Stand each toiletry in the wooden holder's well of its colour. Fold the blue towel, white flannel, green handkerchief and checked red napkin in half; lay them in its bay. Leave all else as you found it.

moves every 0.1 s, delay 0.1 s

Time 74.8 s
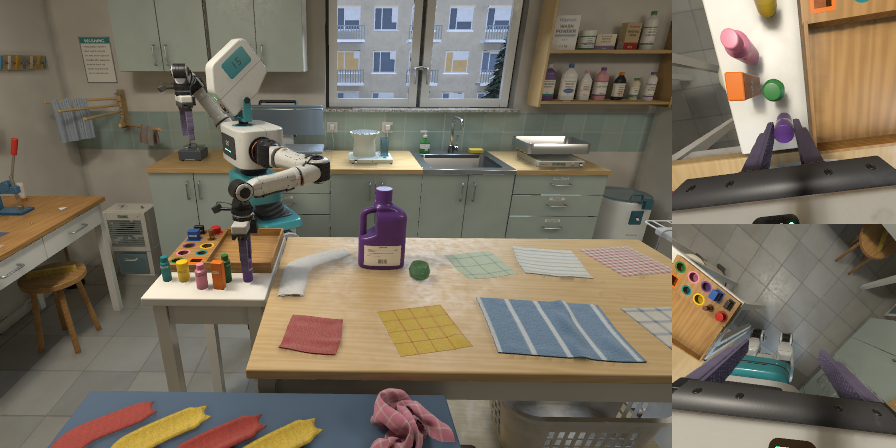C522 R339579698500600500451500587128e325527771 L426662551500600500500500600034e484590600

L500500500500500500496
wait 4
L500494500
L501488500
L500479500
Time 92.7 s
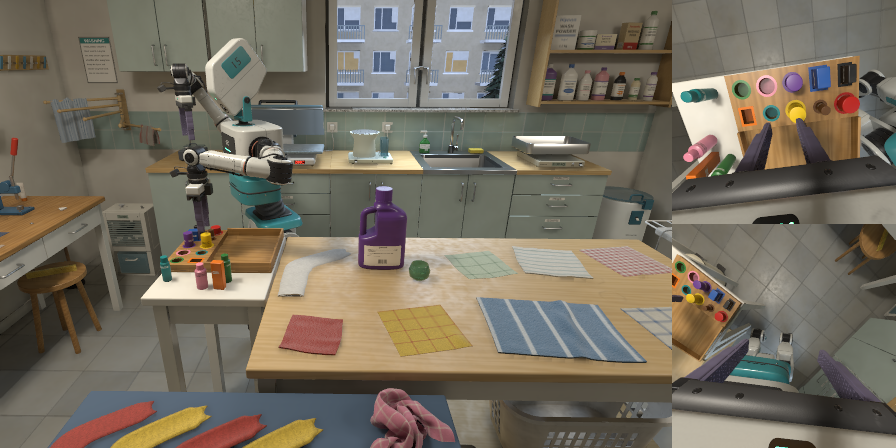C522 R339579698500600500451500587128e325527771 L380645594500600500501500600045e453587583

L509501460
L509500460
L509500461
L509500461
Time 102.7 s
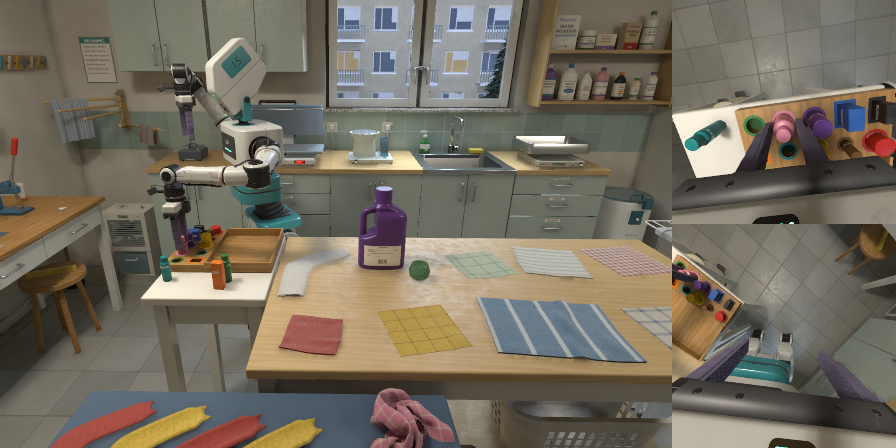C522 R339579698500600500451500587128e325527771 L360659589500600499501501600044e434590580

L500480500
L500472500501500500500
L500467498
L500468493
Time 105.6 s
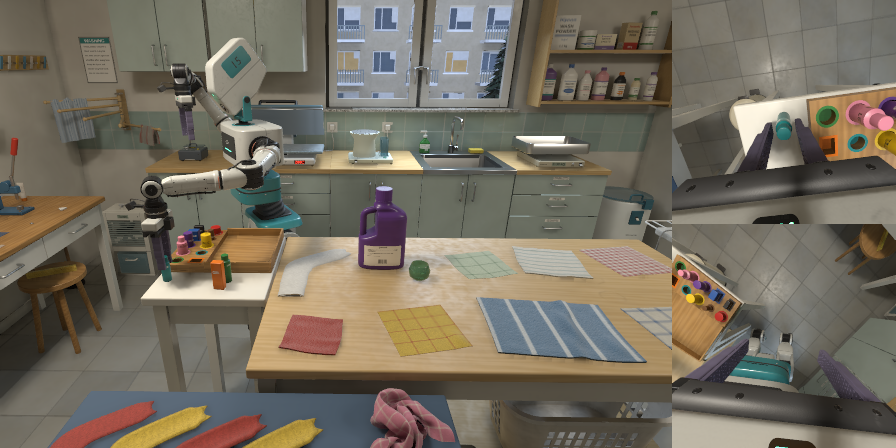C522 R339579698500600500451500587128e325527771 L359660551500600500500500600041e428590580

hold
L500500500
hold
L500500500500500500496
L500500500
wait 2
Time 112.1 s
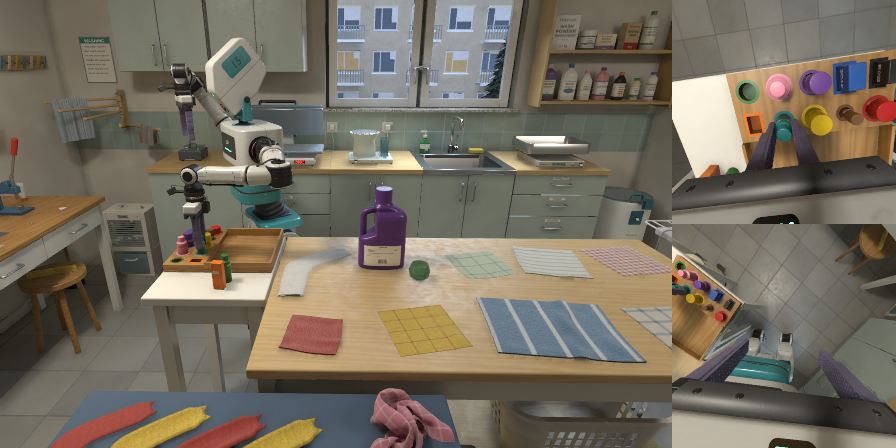C522 R339579698500600500451500587128e325527771 L377659588500600500500500600036e452590583

hold
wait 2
L500495500
L500489500
L500480500
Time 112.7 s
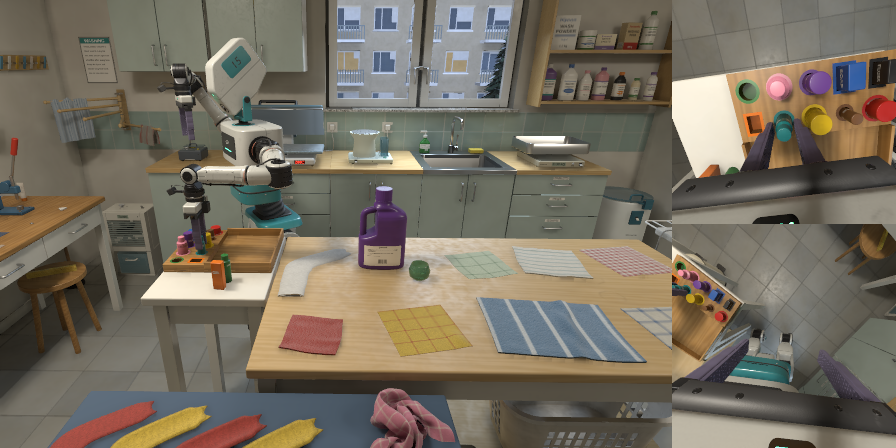C522 R339579698500600500451500587128e325527771 L377658588500600500500500600037e452590583

L501473500
L501468499
L502467498500502500500
L505478493500508500500
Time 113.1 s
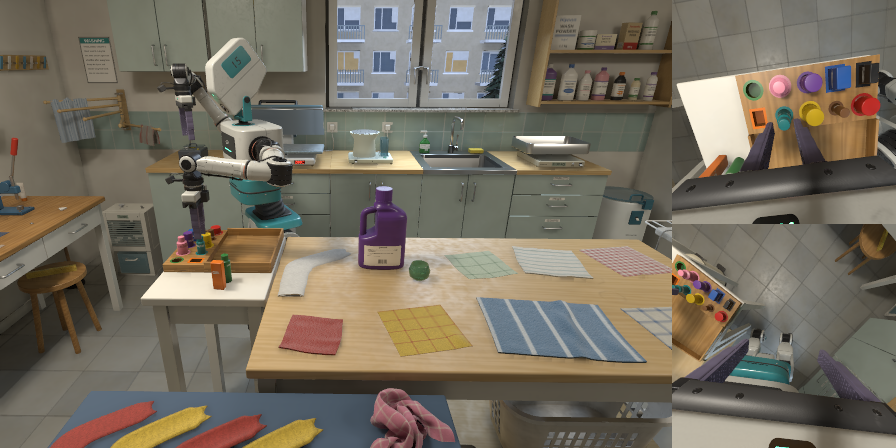C522 R339579698500600500451500587128e325527771 L378647588500600500500500600037e452588583

L510492488500513499500
L513499485500516499500
L513500484500516500500
L513501484500516500500
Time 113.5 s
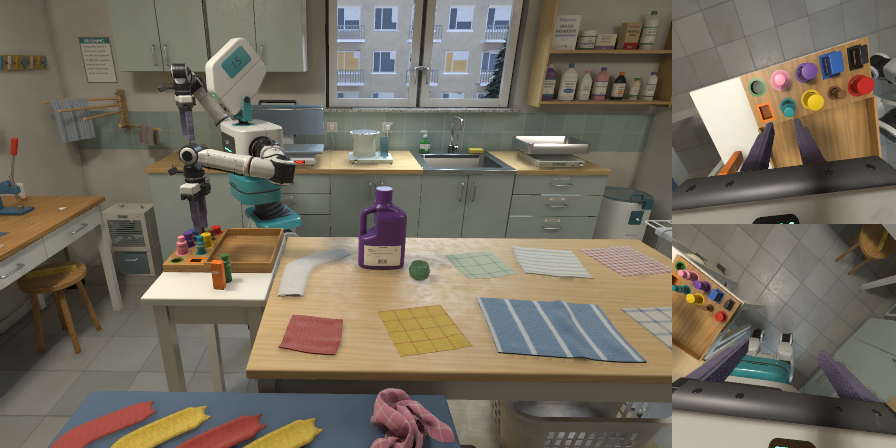C522 R339579698500600500451500587128e325527771 L381641584500600500518500598037e455587583

L513501484499517500503
L512500484499517500500
L512500484500516500500
L513501484500516500500
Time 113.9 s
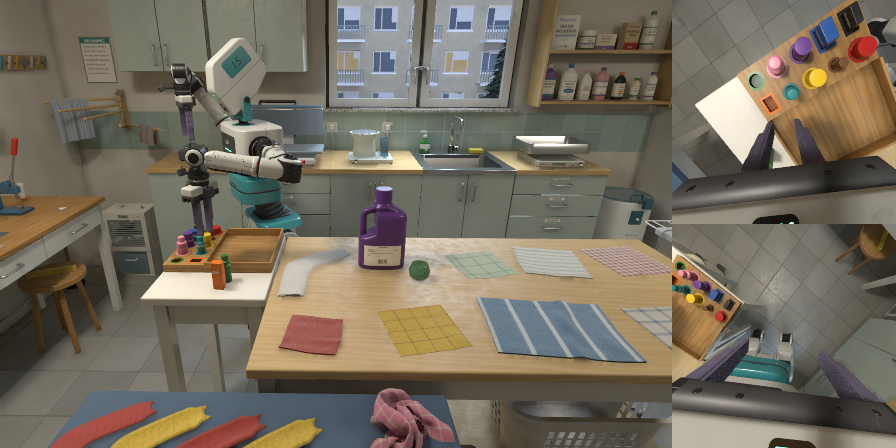C522 R339579698500600500451500587128e325527771 L387641577500600500542500591037e461587585

L513501484500516500500
L513500485500516499500
L513500484500516499500
L512500484499517500500
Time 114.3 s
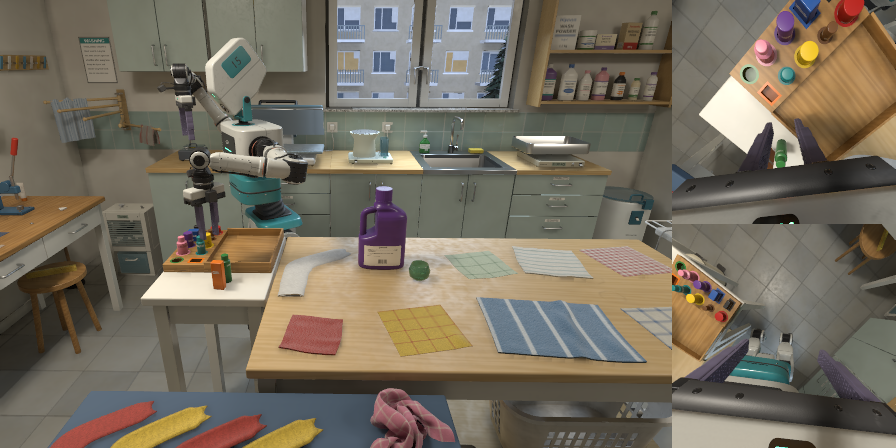C522 R339579698500600500451500587128e325527771 L393641570500600500563500577040e465587587

L513500484499517500500
L513500484500516500500
L513501484500516500503
L512501484500516500500
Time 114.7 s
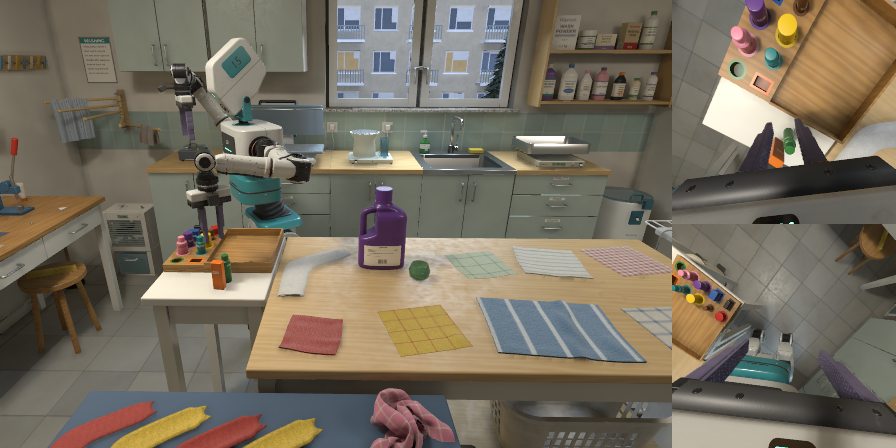C522 R339579698500600500451500587128e325527771 L399641562500600500581500559040e468587589

L512500485500516500500
L513500485499516500500
L513500485499516500500
L511500486500514499500
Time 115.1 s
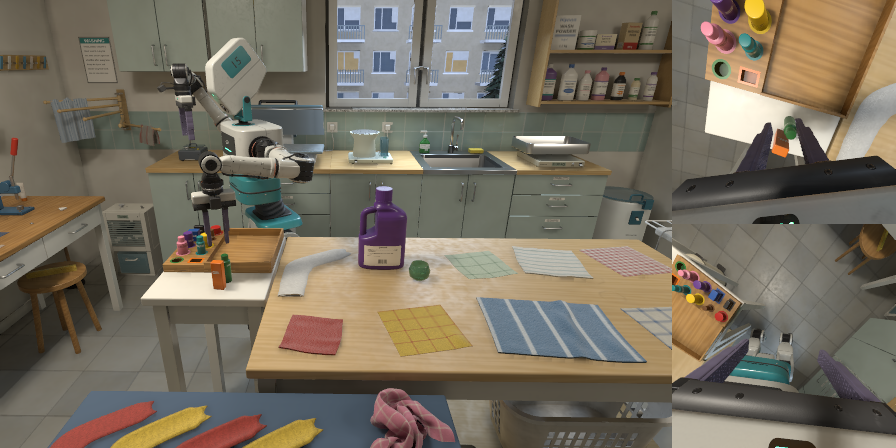C522 R339579698500600500451500587128e325527771 L404642556500600500593500537043e470587590

L509501488500512499500
L506504492500509500500
L504506495499506500500
L502507497
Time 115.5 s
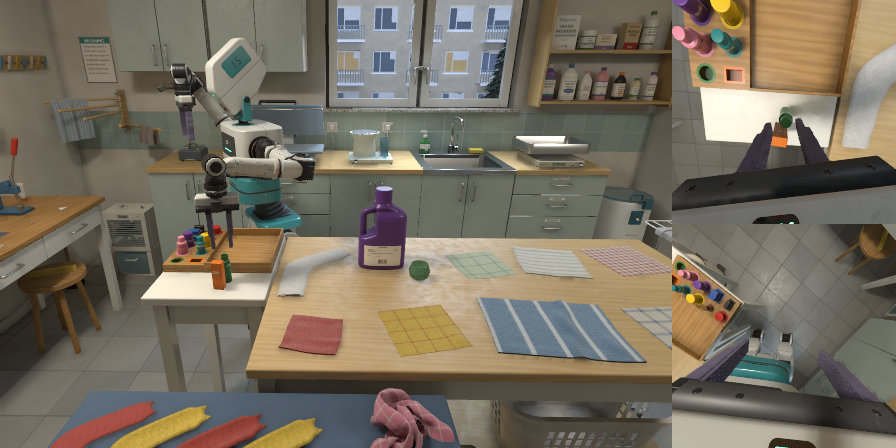C522 R339579698500600500451500587128e325527771 L408642550500600501598500519043e471587590

L501507499
L500504500500500500500
hold
L500500500
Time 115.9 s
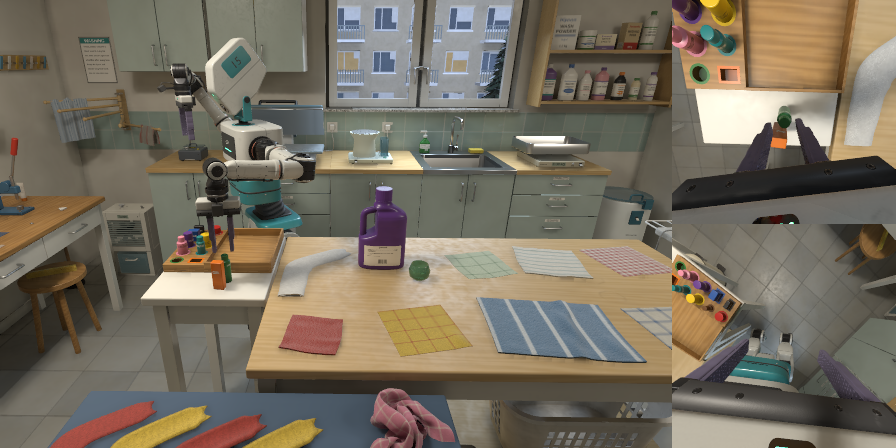C522 R339579698500600500451500587128e325527771 L409645550500600500599500516043e471587591

hold
L500501500
L500505500
L501510500
L501517500
L501522500
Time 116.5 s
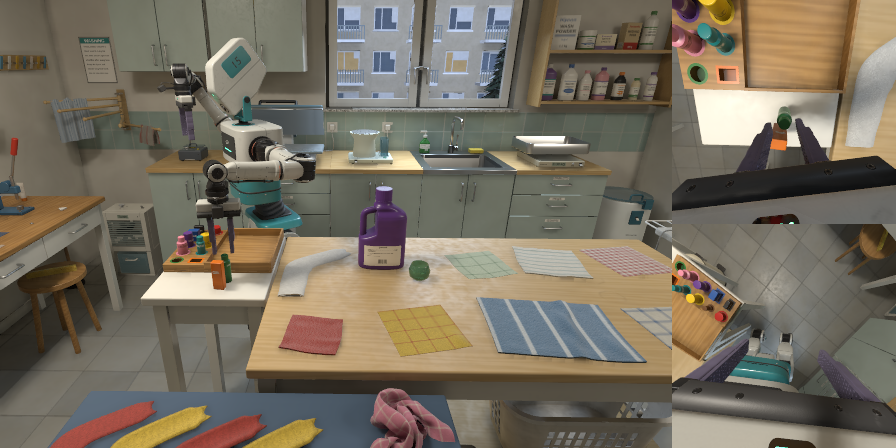C522 R339579698500600500451500587128e325527771 L409647550500600500599500516043e471587591

L501522500
L501519500500499501500
L500513500
L500509501
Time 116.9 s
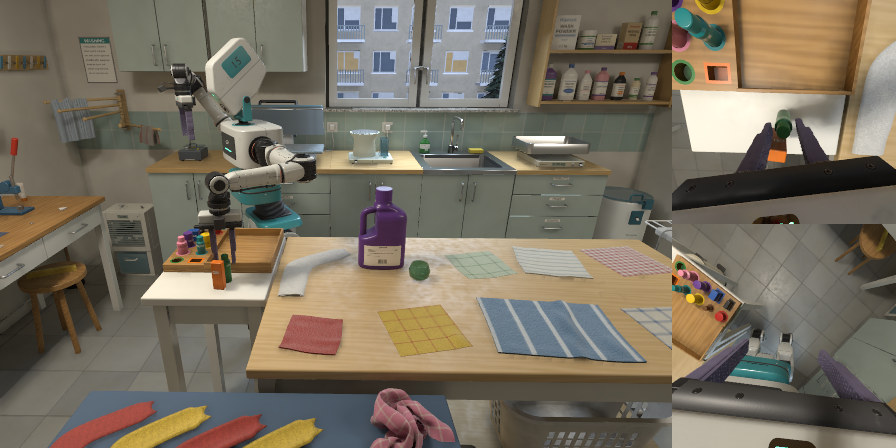C522 R339579698500600500451500587128e325527771 L410656550500600500599500517043e472587591

hold
L500501500
hold
hold
L500500500501500500496
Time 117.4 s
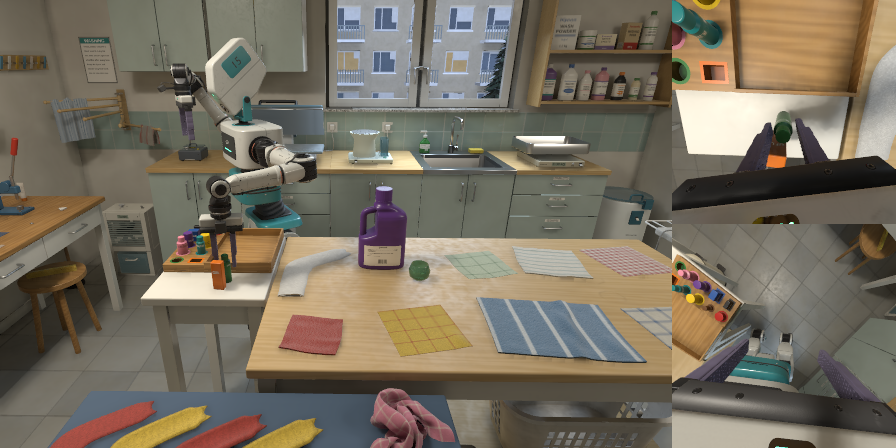C522 R339579698500600500451500587128e325527771 L410659550500600500599501517043e472587591

hold
hold
L500500500500500500496
hold
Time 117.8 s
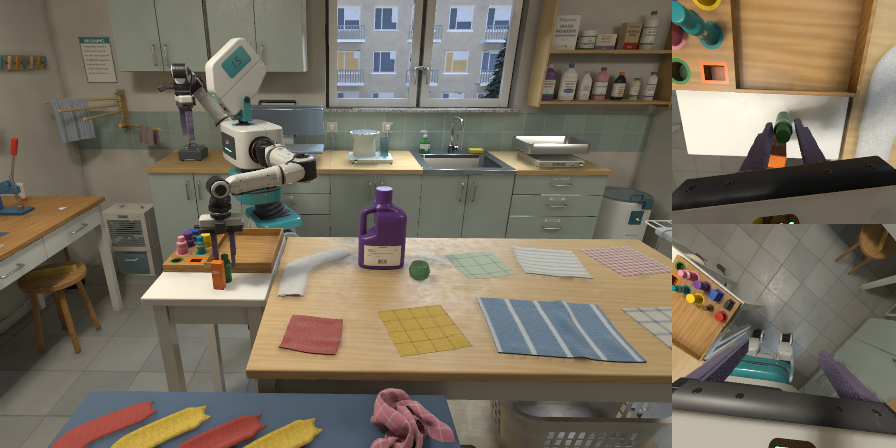C522 R339579698500600500451500587128e325527771 L410659550500600501599500517036e472587591

L500500500499500500496
hold
L500500500500500499496
hold
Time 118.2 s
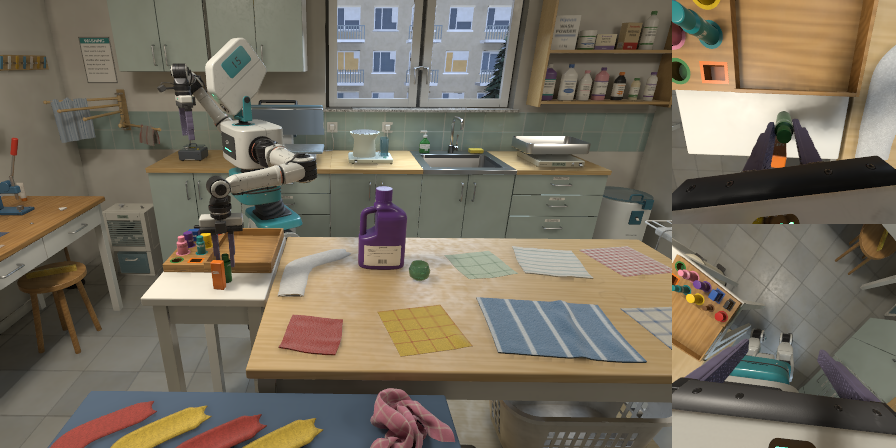C522 R339579698500600500451500587128e325527771 L410659550500600500599500517032e472587591

L500500499500500500496
hold
hold
hold
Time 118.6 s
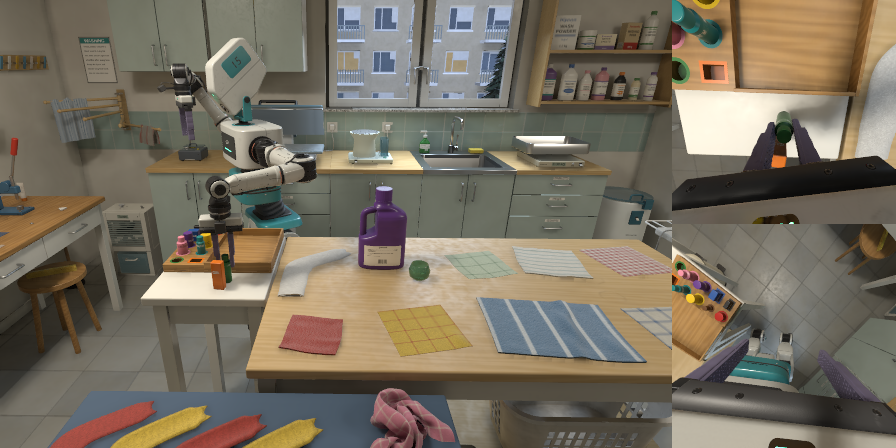C522 R339579698500600500451500587128e325527771 L410659550500600500599500517031e472587591

L500495500
L500488500
L499480501
L499474501
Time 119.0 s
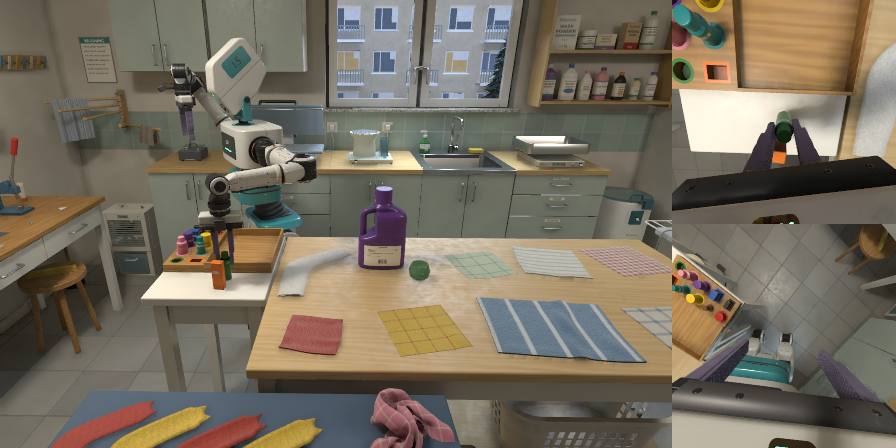C522 R339579698500600500451500587128e325527771 L410655550500600500599500517031e472587591

L494473503
L487476507
L477485512
L469493516
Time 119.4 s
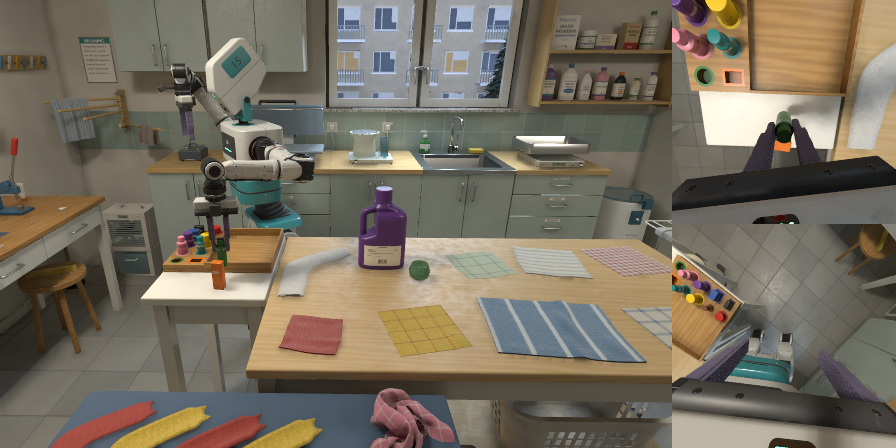C522 R339579698500600500451500587128e325527771 L405644552500600500599500517031e470587590

L465498518
L464500518
Re500500500 L464500518e476498490
L463500518
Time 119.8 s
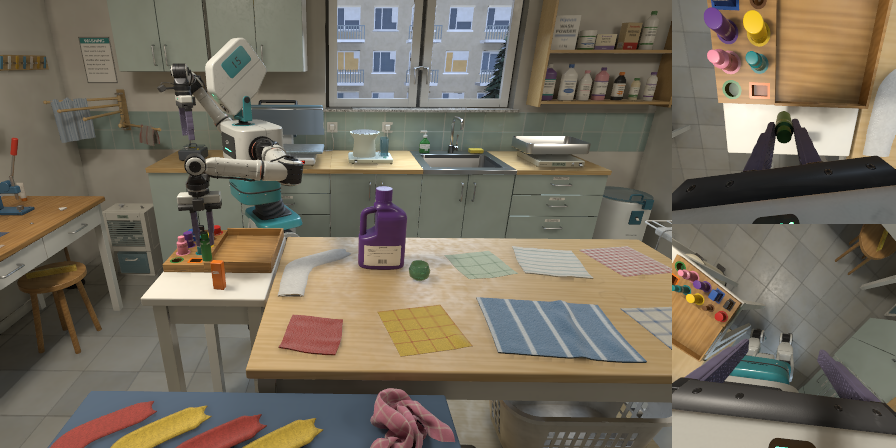C522 R339579698500600500451500587128e325527771 L390644560501600500599499517031e461588585

L463499517
L464501517
L464500516
L465500516
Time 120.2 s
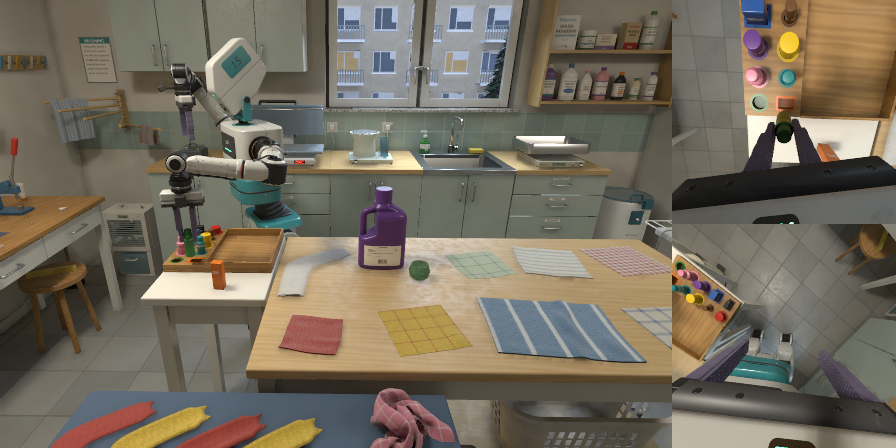C522 R339579698500600500451500587128e325527771 L373644567501600500599499517031e448587582

L470502514
L477505511
L485508506
L492510503
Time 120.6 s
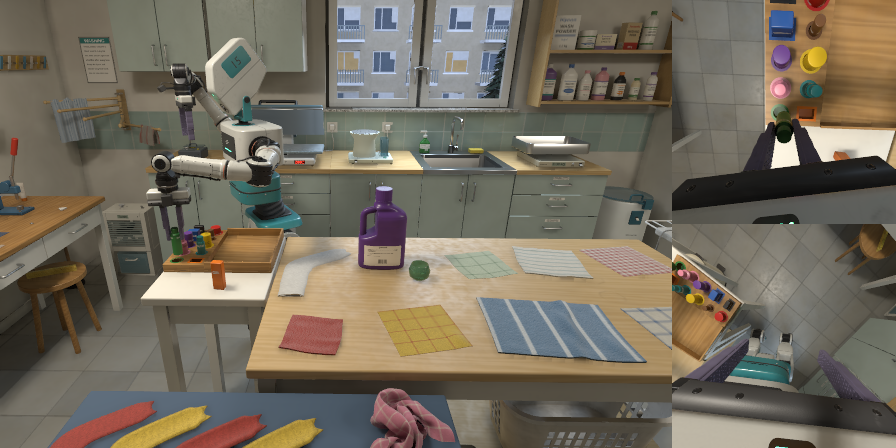C522 R339579698500600500451500587128e325527771 L361645573501600500599499517031e436588580

L496510502
L499508501
L500504500
hold
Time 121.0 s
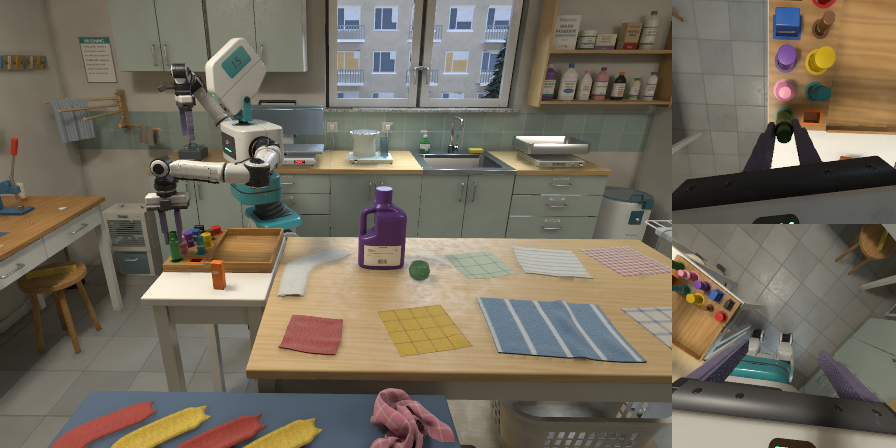C522 R339579698500600500451500587128e325527771 L360649573500600500599500517031e434589580

hold
L500500500
L500502500
L500504500
L500505499
L500505499
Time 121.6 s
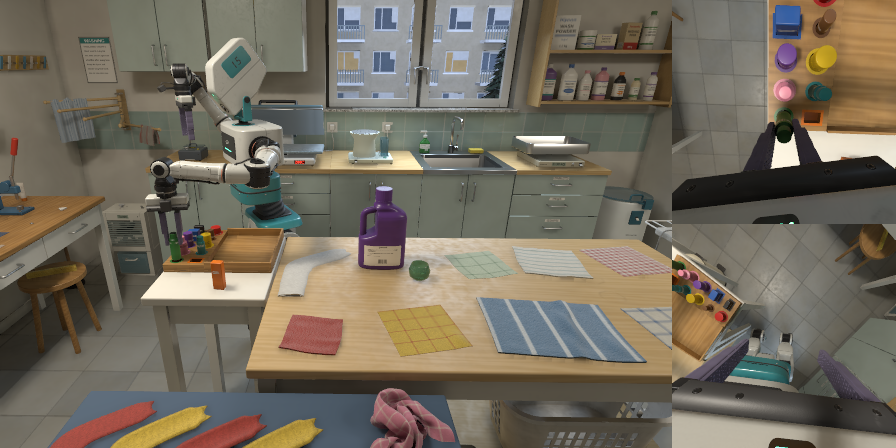C522 R339579698500600500451500587128e325527771 L360650573500600500599500517031e434589580

L500505500
L500506500
L500506500
L500505500
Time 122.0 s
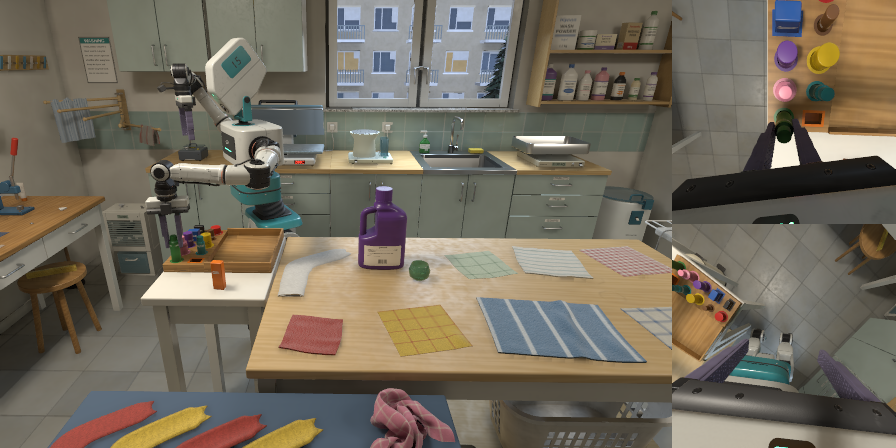C522 R339579698500600500451500587128e325527771 L360653573500600500599500517031e434590580

L500505500
L500505500
L500505500
L500505500
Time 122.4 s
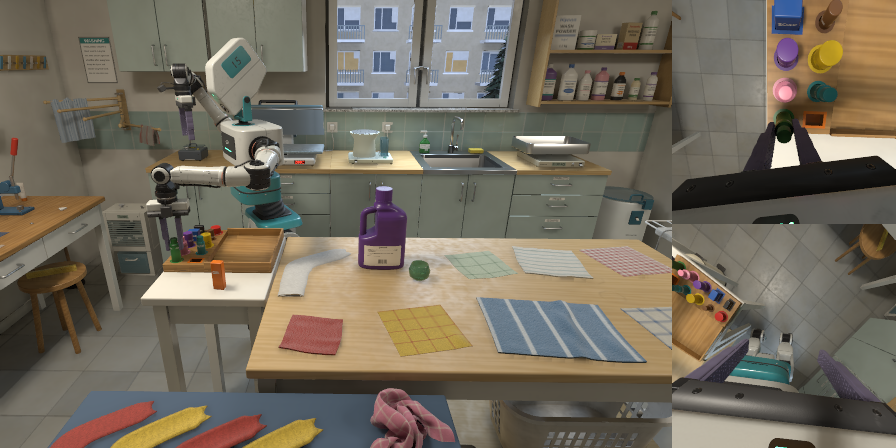C522 R339579698500600500451500587128e325527771 L360655573500600500599500517031e434591580

L500505500
L500505500
hold
hold
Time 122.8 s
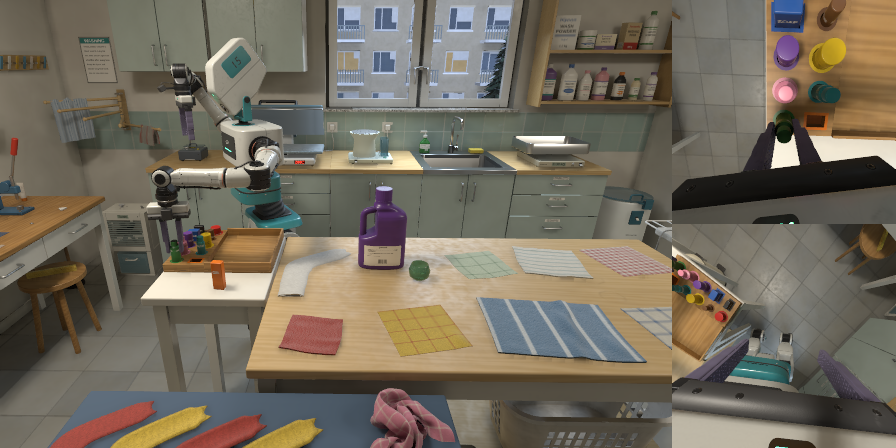C522 R339579698500600500451500587128e325527771 L360657573500600500599500517031e434591580

L500500500
hold
hold
hold
L500500500500500500510
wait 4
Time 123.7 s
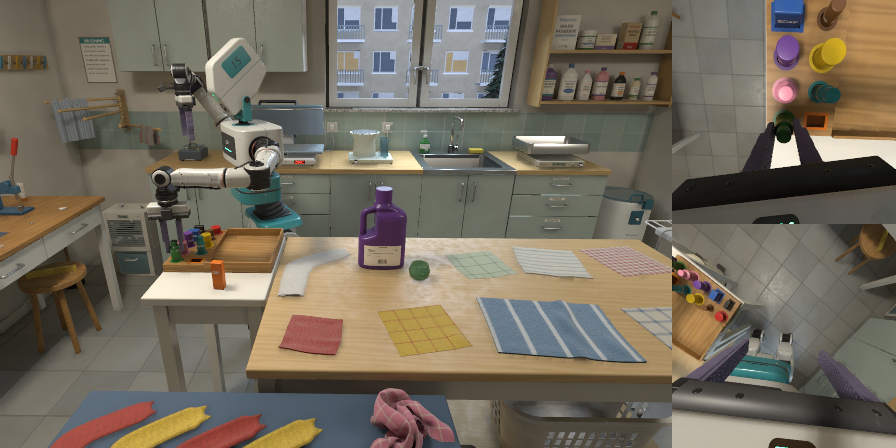C522 R339579698500600500451500587128e325527771 L360657573500600500599500517041e434591580

hold
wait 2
L500496500
L500490500
L500481500
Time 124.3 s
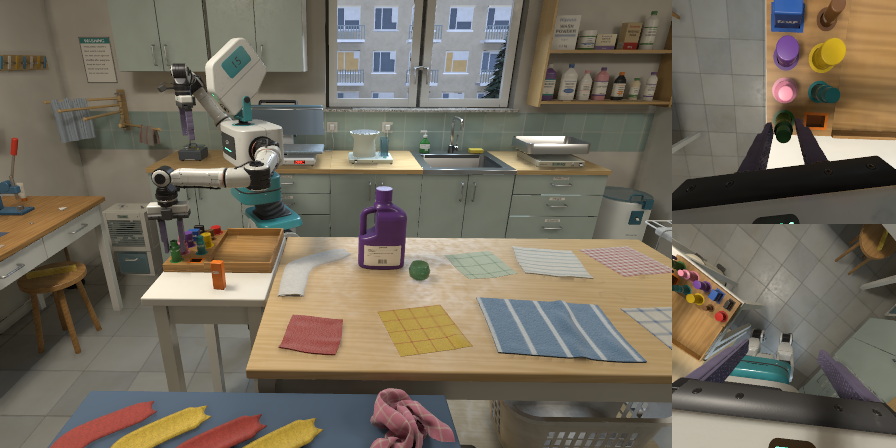C522 R339579698500600500451500587128e325527771 L360656573500600500599500517041e434591580

L500473500
L501467500
L503466498500499500500
L509478493500493500500
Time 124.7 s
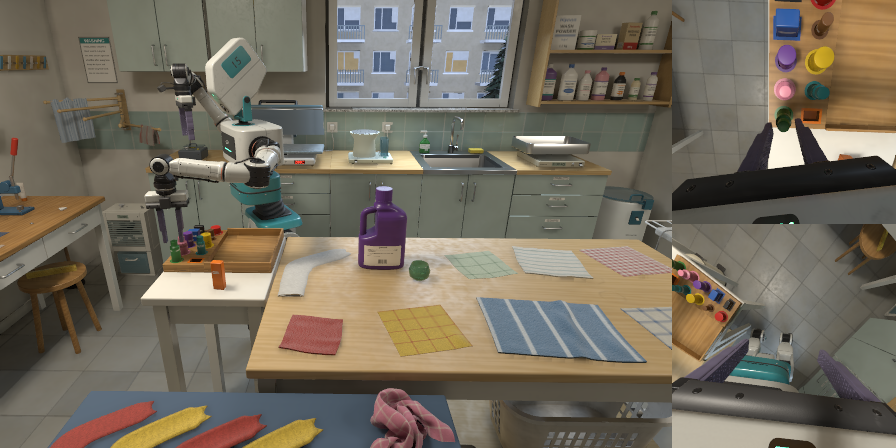C522 R339579698500600500451500587128e325527771 L360645573500600500599500517041e434588580

L516492488501487500500
L521500485501484500500
L521501484500483500497
L520501484500483500500
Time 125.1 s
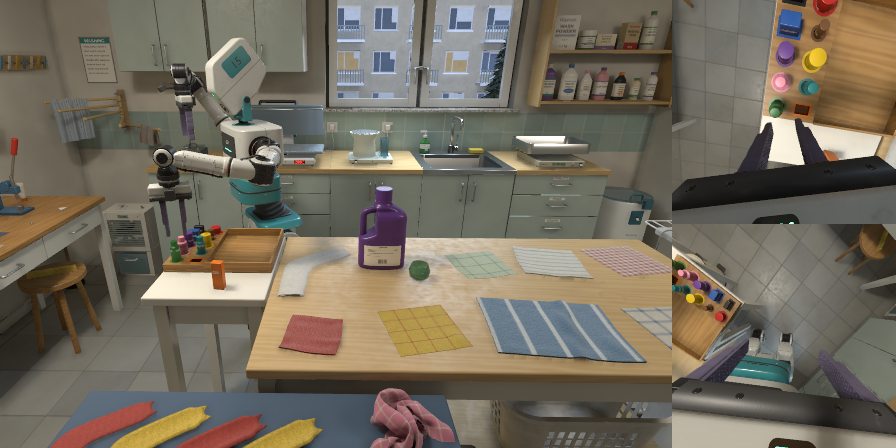C522 R339579698500600500451500587128e325527771 L366639569500600501594500533041e439587580

L520502484500484500500
L521502484500484500500
L521501484500484500500
L521501484500484499500
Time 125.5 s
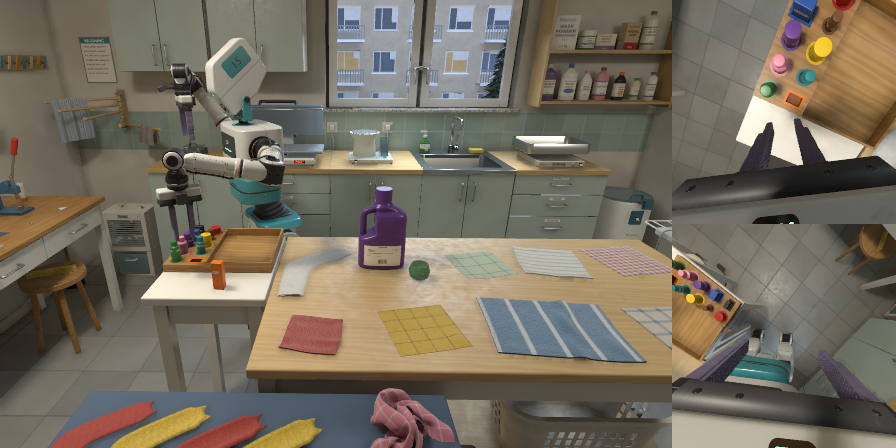C522 R339579698500600500451500587128e325527771 L375640561499600501583500556038e447587581

L521502484500483499500
L521502484500483500500
L521501485500484500500
L521501485500484500500
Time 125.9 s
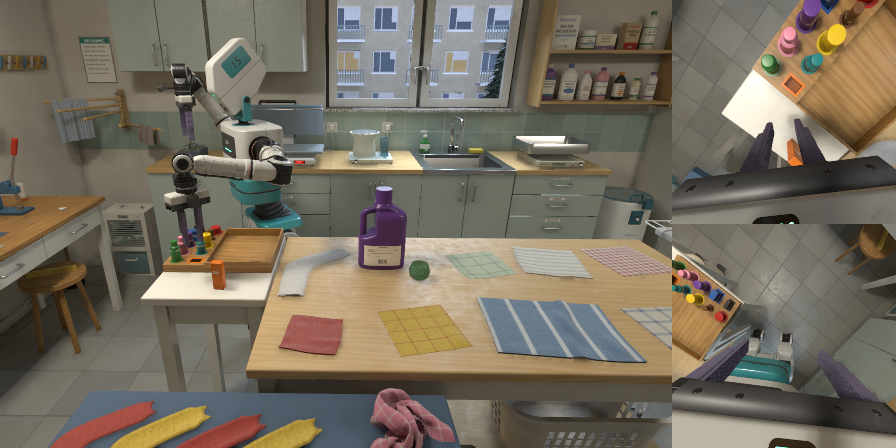C522 R339579698500600500451500587128e325527771 L385641554499600501565500576038e453587583

L521502484500484500500
L520502484500484500500
L520501484499483499497
L520501485499484499500
